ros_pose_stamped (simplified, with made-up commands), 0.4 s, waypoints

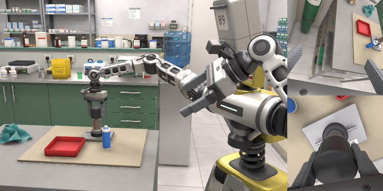R 378 -631 145, 0 0 -100, 69 -72 0, 56. L 384 110 416, 49 -63 -60, -61 -74 28, 110. Base. Camera 796 627 603, -47 -84 -27, -88 48 0
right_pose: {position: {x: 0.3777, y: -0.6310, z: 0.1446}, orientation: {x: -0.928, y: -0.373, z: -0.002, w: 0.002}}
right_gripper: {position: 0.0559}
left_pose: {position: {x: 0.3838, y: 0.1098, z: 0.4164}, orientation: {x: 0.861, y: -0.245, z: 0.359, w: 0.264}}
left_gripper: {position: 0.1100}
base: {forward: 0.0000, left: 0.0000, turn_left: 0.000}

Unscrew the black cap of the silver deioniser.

right_pose: {position: {x: 0.3781, y: -0.6310, z: 0.1468}, orientation: {x: -0.668, y: -0.744, z: 0.003, w: 0.000}}
right_gripper: {position: 0.0459}
left_pose: {position: {x: 0.3833, y: 0.1112, z: 0.4170}, orientation: {x: 0.861, y: -0.245, z: 0.359, w: 0.264}}
base: {forward: -0.0001, left: 0.0000, turn_left: 0.000}
